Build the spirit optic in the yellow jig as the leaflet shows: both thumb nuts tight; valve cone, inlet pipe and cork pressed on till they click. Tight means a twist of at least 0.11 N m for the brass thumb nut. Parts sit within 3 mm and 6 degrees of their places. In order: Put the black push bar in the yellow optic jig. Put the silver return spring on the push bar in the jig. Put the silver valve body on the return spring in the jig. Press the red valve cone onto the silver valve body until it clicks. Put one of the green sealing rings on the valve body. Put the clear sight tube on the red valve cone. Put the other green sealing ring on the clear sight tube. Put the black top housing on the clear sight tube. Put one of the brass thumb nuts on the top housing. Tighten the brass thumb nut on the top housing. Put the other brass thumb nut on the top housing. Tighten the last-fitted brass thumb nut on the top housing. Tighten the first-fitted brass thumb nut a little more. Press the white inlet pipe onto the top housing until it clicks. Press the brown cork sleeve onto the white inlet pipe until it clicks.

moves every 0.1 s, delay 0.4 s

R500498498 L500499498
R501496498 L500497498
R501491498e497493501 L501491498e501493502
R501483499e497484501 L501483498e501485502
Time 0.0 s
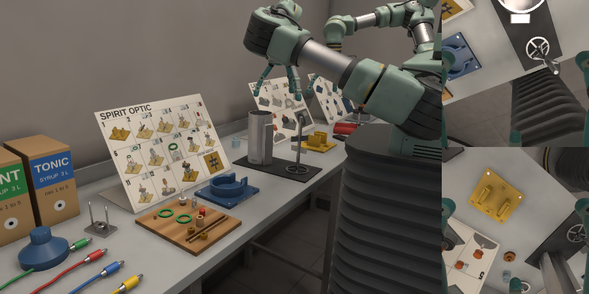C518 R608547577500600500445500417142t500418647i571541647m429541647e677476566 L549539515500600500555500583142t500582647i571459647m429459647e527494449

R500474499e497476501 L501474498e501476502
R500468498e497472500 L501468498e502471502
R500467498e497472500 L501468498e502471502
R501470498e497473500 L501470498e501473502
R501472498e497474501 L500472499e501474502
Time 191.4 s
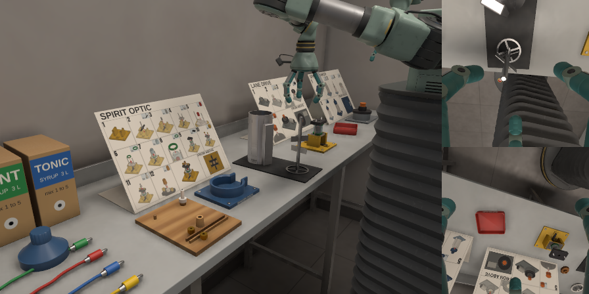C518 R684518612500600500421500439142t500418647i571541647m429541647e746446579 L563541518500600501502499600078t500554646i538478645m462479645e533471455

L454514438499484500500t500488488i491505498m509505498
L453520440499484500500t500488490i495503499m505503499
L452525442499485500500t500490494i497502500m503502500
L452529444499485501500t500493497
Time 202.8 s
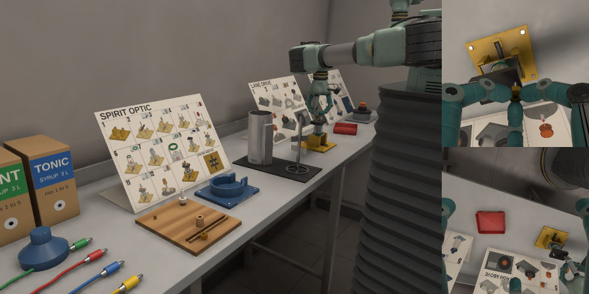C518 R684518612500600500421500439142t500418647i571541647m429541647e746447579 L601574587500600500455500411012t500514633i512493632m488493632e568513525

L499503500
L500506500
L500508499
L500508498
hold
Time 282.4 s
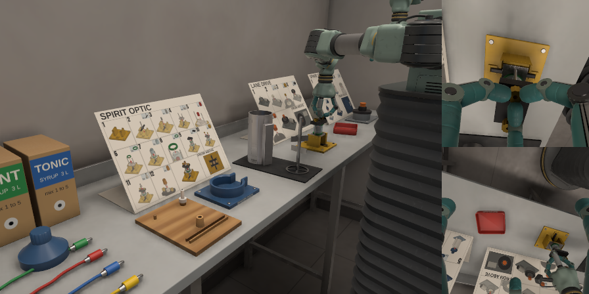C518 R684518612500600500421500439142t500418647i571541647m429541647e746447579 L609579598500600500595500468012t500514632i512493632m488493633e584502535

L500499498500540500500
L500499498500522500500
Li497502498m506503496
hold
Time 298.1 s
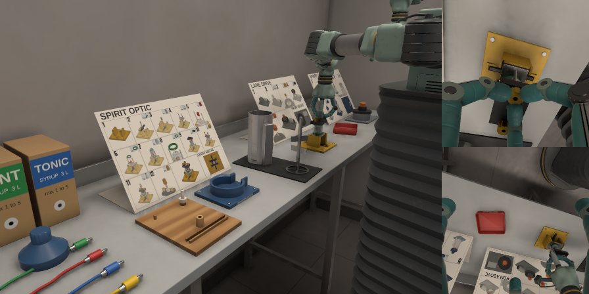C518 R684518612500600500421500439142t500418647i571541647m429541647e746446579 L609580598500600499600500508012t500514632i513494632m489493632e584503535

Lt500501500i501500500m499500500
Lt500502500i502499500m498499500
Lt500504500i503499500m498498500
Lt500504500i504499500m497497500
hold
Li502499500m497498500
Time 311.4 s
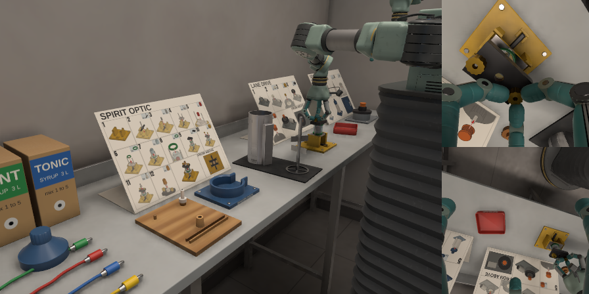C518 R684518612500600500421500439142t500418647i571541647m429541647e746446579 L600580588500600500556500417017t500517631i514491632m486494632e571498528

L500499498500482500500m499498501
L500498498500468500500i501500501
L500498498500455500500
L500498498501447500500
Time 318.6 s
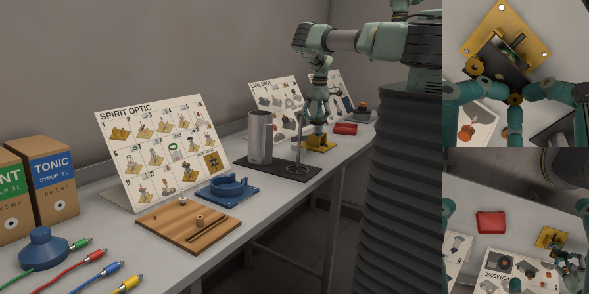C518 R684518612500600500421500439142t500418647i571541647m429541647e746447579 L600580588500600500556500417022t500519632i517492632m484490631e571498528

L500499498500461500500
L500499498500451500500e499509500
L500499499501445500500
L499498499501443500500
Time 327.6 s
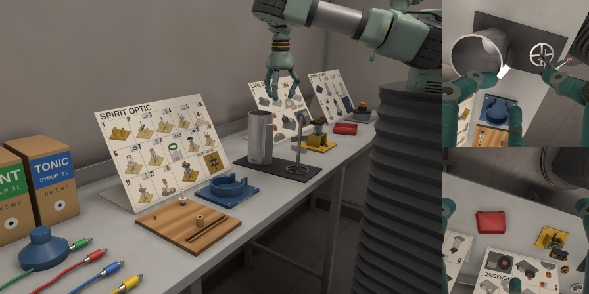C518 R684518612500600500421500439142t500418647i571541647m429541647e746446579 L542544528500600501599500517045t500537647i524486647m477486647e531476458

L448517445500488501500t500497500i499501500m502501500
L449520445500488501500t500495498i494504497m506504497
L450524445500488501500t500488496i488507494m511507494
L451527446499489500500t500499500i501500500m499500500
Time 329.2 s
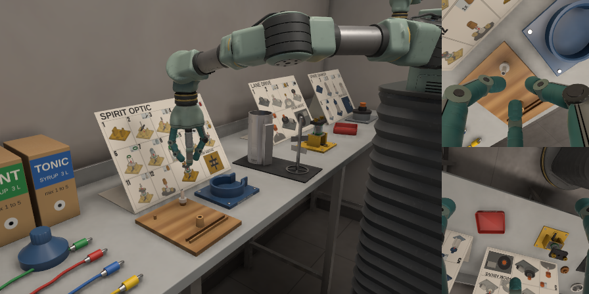C518 R683518611500600500421500439142t500418647i571541647m429541647e746446579 L474580457501600501576499565027t500522647i518489647m482489647e532499423

hold
hold
hold
hold
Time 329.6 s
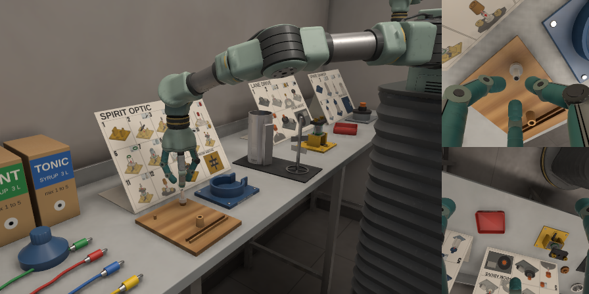C518 R683518612500600500421500439142t500418647i571541647m429541647e746446579 L472589455501600500575499566027t500522647i518489647m482489647e531504426

hold
L502498500
L503498501
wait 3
L502504501
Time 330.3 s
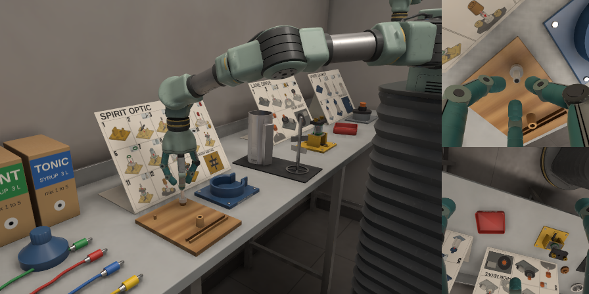C518 R684518612500600500421500439142t500418647i571541647m429541647e746446579 L472589456500600501575500566027t500522647i518489647m482489647e531504426

L502510501
L502516501
L502518500
L502518500
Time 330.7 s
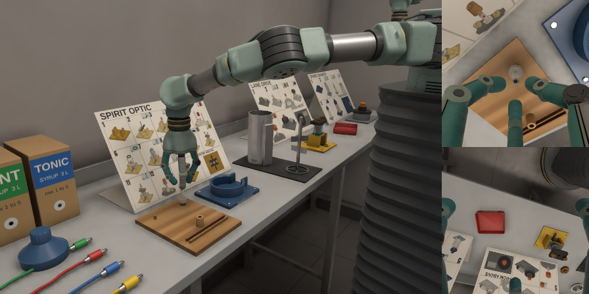C518 R684518612500600500421500439142t500418647i571541647m429541647e746446579 L473590456500600501575500566027t500522647i518489647m482489647e531504426

L502516500
L502510500
hold
hold
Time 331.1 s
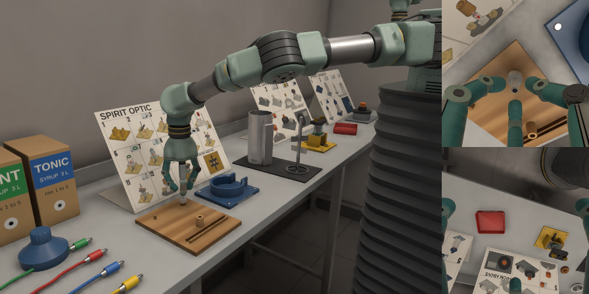C518 R684518612500600500421500439142t500418647i571541647m429541647e746446579 L473596456500600501575499566027t500522647i518489647m482489647e531507429

hold
Lt500496500i496503500m503502500
Lt500495500i495503500m504503500
Lt500495500m504503500
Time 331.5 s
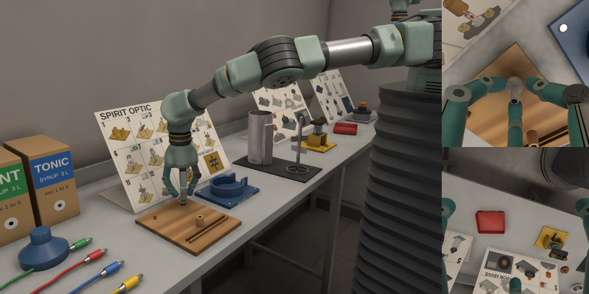C518 R684518612500600500421500439142t500418647i571541647m429541647e746446579 L473599456500600501575500566027t500522647i518489647m482489647e531509430

Lt500495500i495503500m504503500
Lt500495500i495503500m505502500
Lt500495500i495503500m505502500
Lt500495500i495503499m505502500
Lt500495500i498501499m505503500
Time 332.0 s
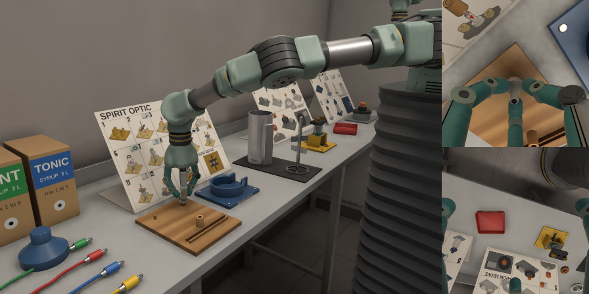C518 R684518612500600500421500439142t500418647i571541647m429541647e746446579 L473599456500600501575500566015t500515647i513492647m486492647e531509430

Lt500499499i497502498m502501499
Lt500495497i491505495m508505495
Lt500491494i485509491m513508491
Lt500491495
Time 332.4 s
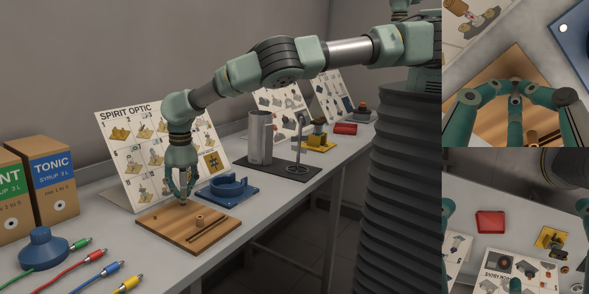C518 R684518612500600500421500439142t500418647i571541647m429541647e746446579 L473599456500600501575500566008t500511647i511494648m490494648e531509430

Li486508492m513507492
L501492500e498495504
L501485500
L501476500
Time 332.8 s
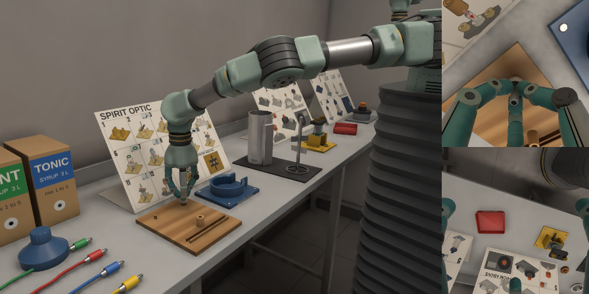C518 R683518612500600500421500439142t500418647i571541647m429541647e746446579 L473599456500600501575500566007t500510646i511494647m490494647e531509430

L502473499
L502479499
L502488500
hold
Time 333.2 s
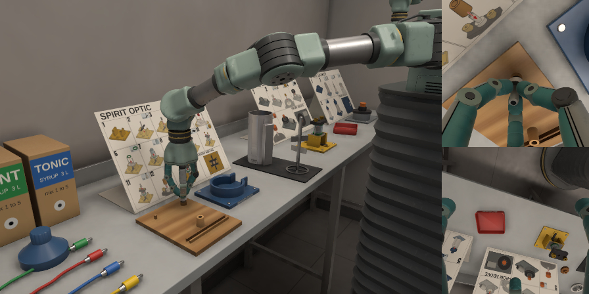C518 R683518612500600500421500439142t500418647i571541647m429541647e746447579 L473596456500600501575500566007t500510646i511494647m490494647e531506429

hold
hold
L503487500
L505475502499500500500
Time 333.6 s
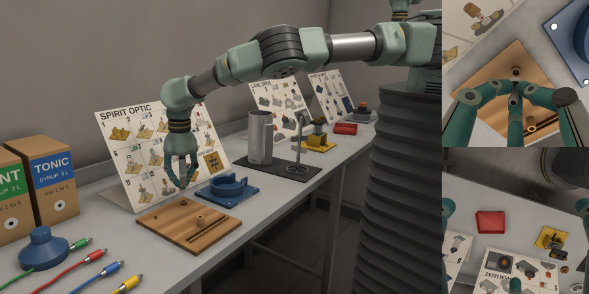C518 R684518611500600500421500439142t500418647i571541647m429541647e746447579 L473590456500600501575500566007t500510646i511494647m490494647e531503427

L511461509
L519453517500501500500
L529451528500502500500
L537453537500503500500t500491496i485508491
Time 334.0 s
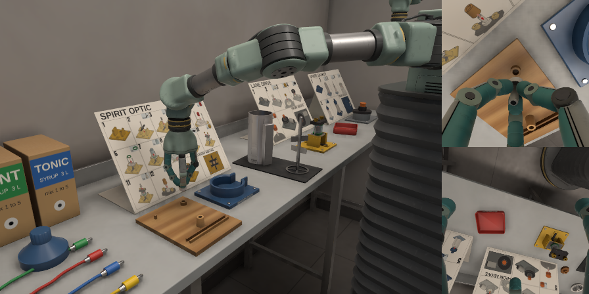C518 R683518612500600500421500439142t500418647i571541647m429541647e746447579 L473586457500600500575500566007t500510646i511494647m490494647e531502425

L544458545500504500500t500490495i483509490m515508491
L548462549500504500500t500489494i482510489m517509489
L551465551500504499500t500488494i481510488m517510489
L551466552500504499500e495481520
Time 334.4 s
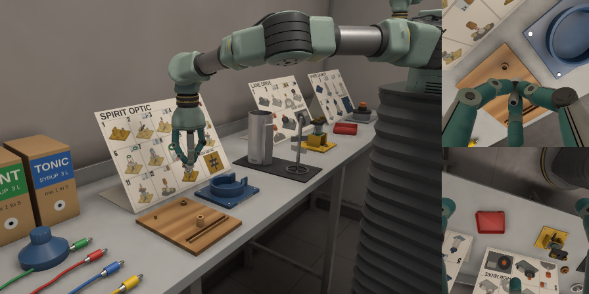C518 R684518611500600500421500439142t500418647i571541647m429541647e746447579 L483570467500600500577500564007t500510646i511494647m490494647e533495420

L552466552500505499500
L552467552500505500500
L553470553500504499500t500492496i486508492m513507492
L553472554500504499500
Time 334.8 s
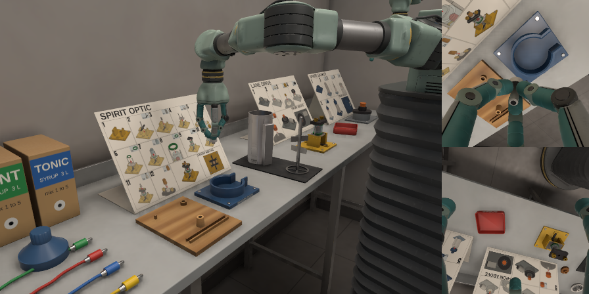C518 R684518612500600500421500439142t500418647i571541647m429541647e746447579 L498559483500600500580500561007t500510646i510494648m489494647e533491422

L554475554500504499500
L554479554500505500500i485508491
L555482555500505500500i486508492
L555485555501505500500e503483560
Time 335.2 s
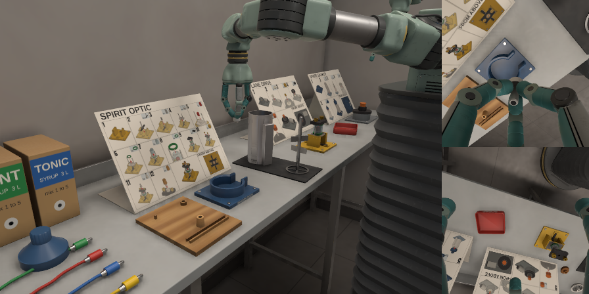C518 R684518612500600500421500439142t500418647i571541647m429541647e746446579 L517549502500600500583500556007t500510646i510494648m489494647e531483433

L556489556501504499500
L556493556501504499500
L556497556500504499500
L556501556500505500500
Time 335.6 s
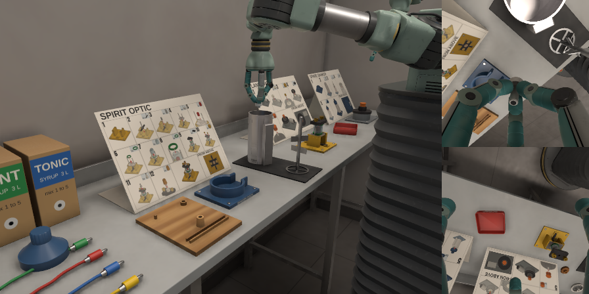C518 R684518612500600500421500439142t500418647i571541647m429541647e746446579 L538542524499600499586501551007t500510646i510494648m489494647e531477451

L555505556501505500500
L555509556501505500500
L555512555501504499500i485508491
L555515554501505499500t500490495i484509490m515508491
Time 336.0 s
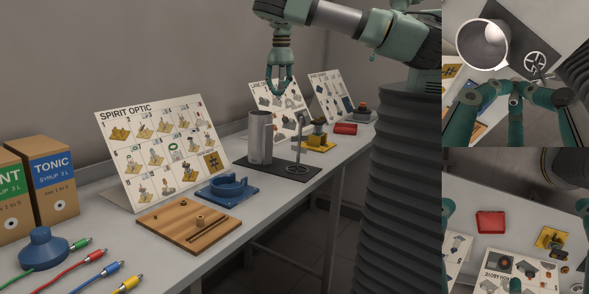C518 R684518612500600500421500439142t500418647i571541647m429541647e746447579 L558541544500600499589501546007t500510646i510494648m489494647e535474474

L554516554501505500500t500489494i482510488m517509489
L554517553501505500500t500488494i481511488
L553517553501504500500
L552518552501504500500
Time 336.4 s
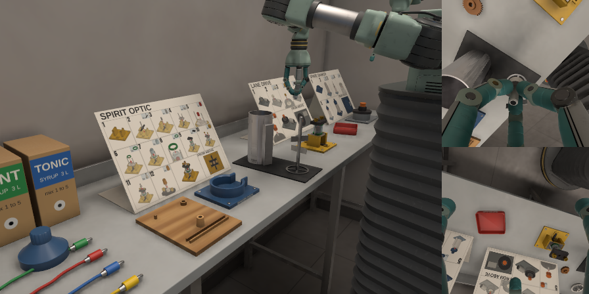C518 R684518612500600500421500439142t500418647i571541647m429541647e746447579 L575545562500600499591500542007t500510646i510494648m489494647e545476498

L546523546501504500500
L538529537501503500500
L525534524501502500500
L514535514
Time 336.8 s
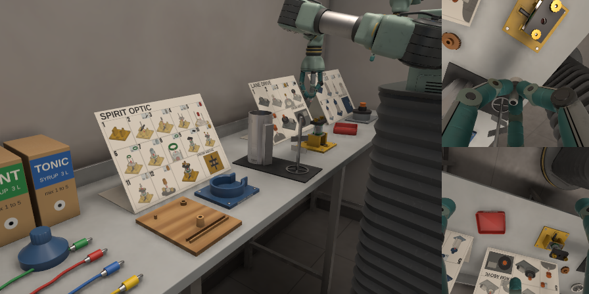C518 R684518612500600500421500439142t500418647i571541647m429541647e746447579 L594552581500600499593500536006t500510646i510494648m489494647e562481519

L506533505501501500500
L502527501
L500517499
hold
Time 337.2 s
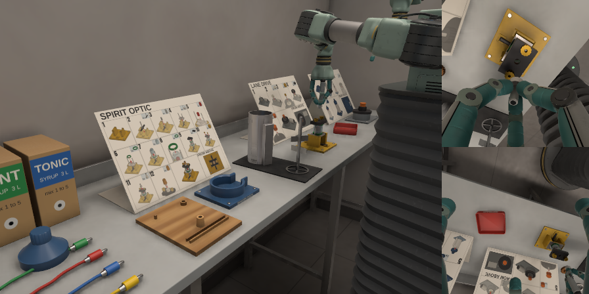C518 R684518612500600500421500439142t500418647i571541647m429541647e746446579 L605563592500600499594500534006t500510646i510494648m489494647e574490529

L500501498
hold
hold
hold
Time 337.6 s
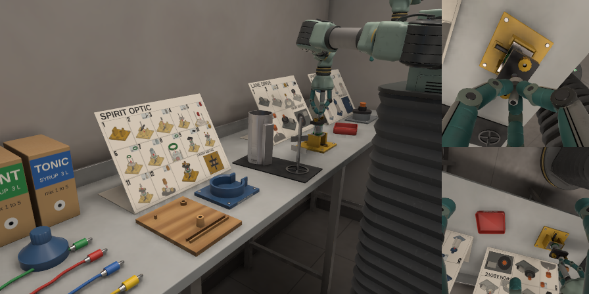C518 R684518612500600500421500439142t500418647i571541647m429541647e746446579 L605571593500600500594500533006t500510646i510494648m489494647e575495530

hold
L499499497
L498499497
L498499497
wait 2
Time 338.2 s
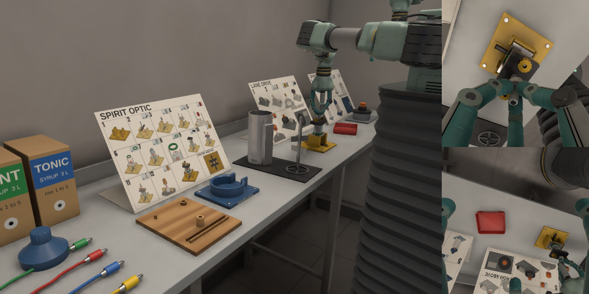C518 R684518612500600500421500439142t500418647i571541647m429541647e746446579 L605571593500600500594500533006t500510646i510494648m489494647e575496530

hold
L501499499499500503500
L503499501498500506500
L503501501497500508500
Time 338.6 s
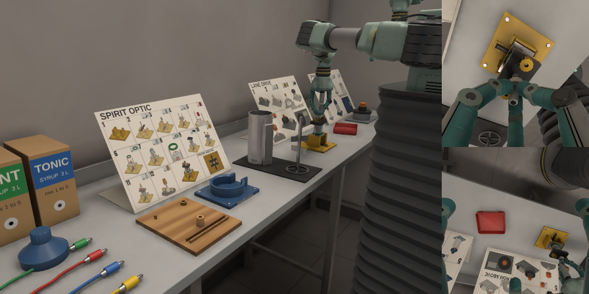C518 R684518612500600500421500439142t500418647i571541647m429541647e746446579 L605571592500600500594500533006t500510646i510494648m489494647e575496530

L503504501497500508500
L501506499498500506500
L501507498
L499505497
hold
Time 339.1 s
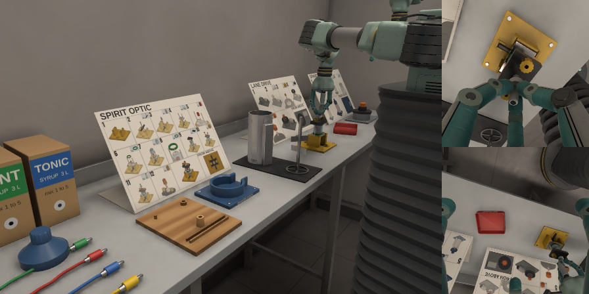C518 R684518612500600500421500439142t500418647i571541647m429541647e746446579 L605572593492600497594508533006t500510646i510494648m489494647e580495533

hold
hold
hold
hold
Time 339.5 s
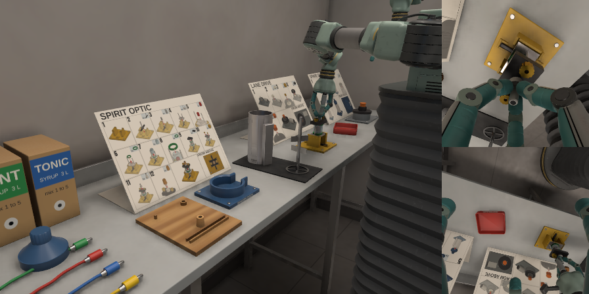C518 R684518612500600500421500439142t500418647i571541647m429541647e746446579 L605574593489599496594511533006t500510646i510494648m489494647e582496534

L500502498
L500505498
L500508498
L500509498
L500510498
L500509498500500500500
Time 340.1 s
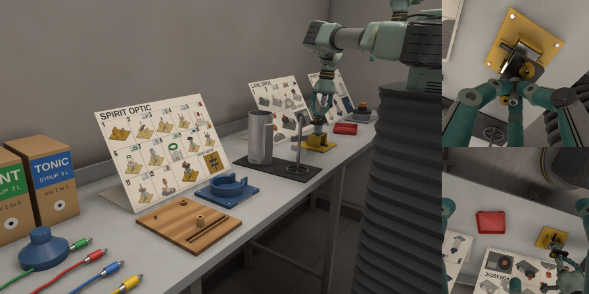C518 R684518612500600500421500439142t500418647i571541647m429541647e746446579 L605575593490599496594511533006t500510646i510494648m489494647e582496534

hold
hold
hold
L499505498
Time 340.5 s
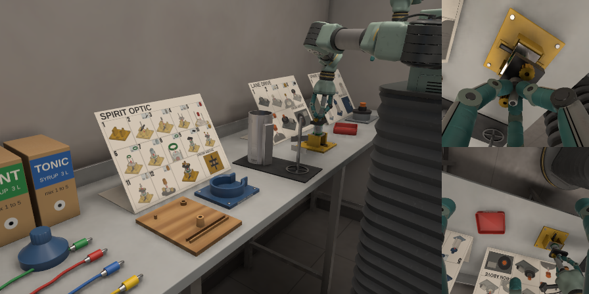C518 R684518611500600500421500439142t500418647i571541647m429541647e745446579 L605575593489599497594511533007t500509646i510494648m489494647e583497534

L499501498
L499498498
L500494498
hold
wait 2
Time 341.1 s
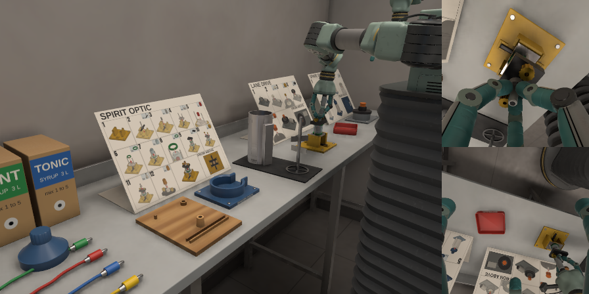C518 R684518612500600500421500439142t500418647i571541647m429541647e745446579 L605575593489599496594512533007t500509646i510494648m489494647e582497534

hold
hold
hold
L499499498
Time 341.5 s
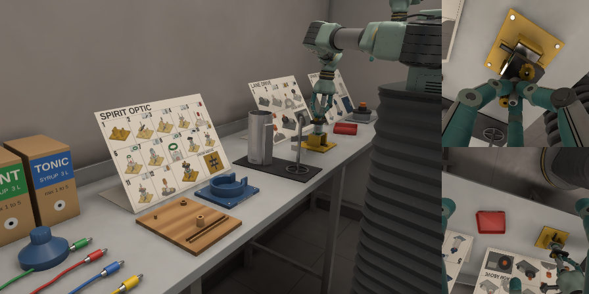C518 R684518612500600500421500439142t500418647i571541647m429541647e746446579 L605575593489599496594511533006t500510646i510494648m489494647e582496534

L500501498
L500501498
L500500498
hold
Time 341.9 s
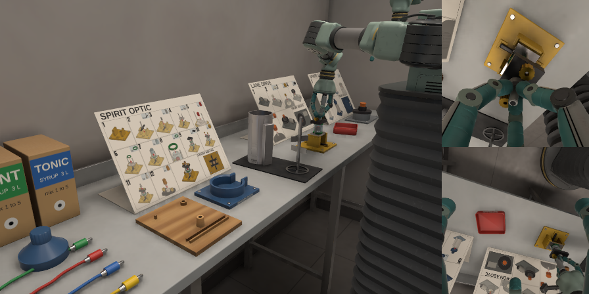C518 R684518612500600500421500439142t500418647i571541647m429541647e746446579 L605574593489599496594511533006t500510646i510494648m489494647e582496534

hold
Lt500490494i484510489m516509490
Lt500497497i492505493m508505494
Lt500505500i502500498m499499498
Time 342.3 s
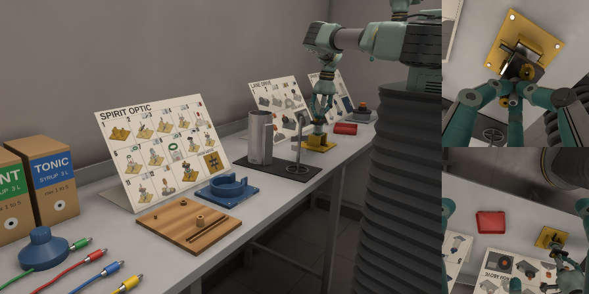C518 R684518612500600500421500439142t500418647i571541647m429541647e746446579 L605575593489599496594511533006t500510646i510494648m489494647e582496534

Lt500507501i505497499m496497500
Lt500508501i505496500m495496500
Lt500505501i505497501
Li502499500m498499500
hold
L500493498501500498500
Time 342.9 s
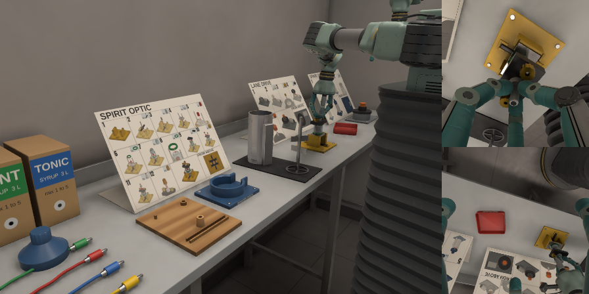C518 R684518612500600500421500439142t500418647i571541647m429541647e746446579 L605575593489599496594511533013t500515646i512493646m487493646e582496534

L500484498502500496500
L498471497503500493500
L497461496503499492500
L493455490503497493500t500499500
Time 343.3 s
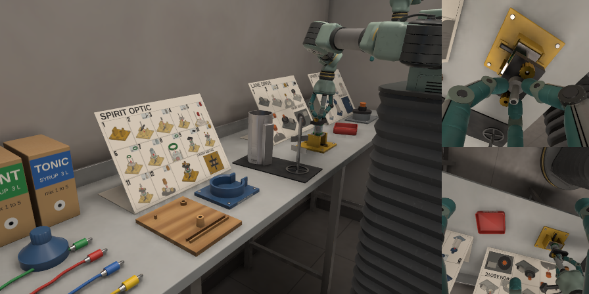C518 R684518612500600500421500439142t500418647i571541647m429541647e746446579 L605574593490599497594510533020t500518647i515491646m484491646e582496534

L488454481501494496500
L479459469501489498500
L470468456500484499500
L463477446500481499500e451485457
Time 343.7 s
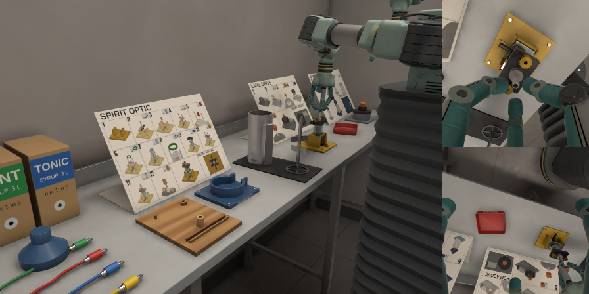C518 R684518612500600500421500439142t500418647i571541647m429541647e746446579 L605563593498600500594502534020t500518647i515491646m484491646e575490530

L458482440499479500500e450490451
L456484437499478500500
L456484436499477500500
L456484436500477500500
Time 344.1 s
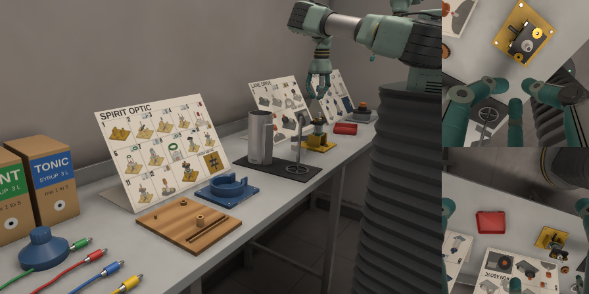C518 R684518612500600500421500439142t500418647i571541647m429541647e746446579 L594551577500600501585500552019t500517647i515491646m484491646e561481518

L457485437500477500500
L456487437499477500500
L456490436499477500500
L456492436499477500500
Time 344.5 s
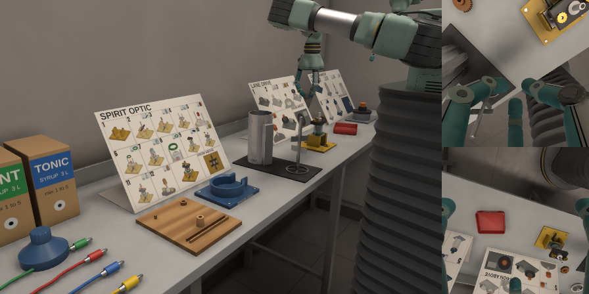C518 R684518612500600500421500439142t500418647i571541647m429541647e746446579 L580546558500600501570500571019t500517647i515491646m484491646e544477497

L456495436499477500500
L455498436499477500500
L455502436499477500500
L456505436500477500500
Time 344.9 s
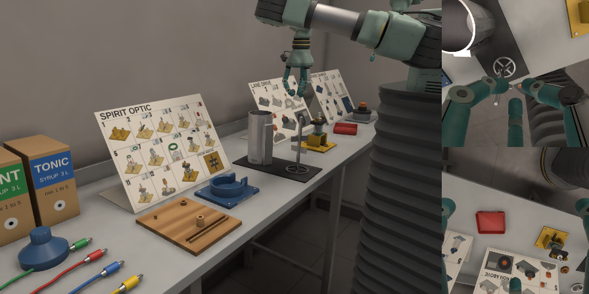C518 R684518612500600500421500439142t500418647i571541647m429541647e746446579 L564542536500600501548500588019t500517647i515491646m484491646e534477472

L457507437500477500500
L457510437500477500500
L457513438499477500500
L457517438499477500500
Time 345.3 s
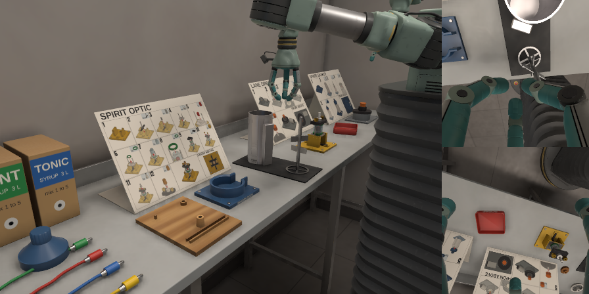C518 R684518612500600500421500439142t500418647i571541647m429541647e746446579 L548543514500600500521500598019t500517647i515491646m484491646e530480446

L458520439499478500500
L459523440499478501500
L460525440499478501500
L460527441499478501500
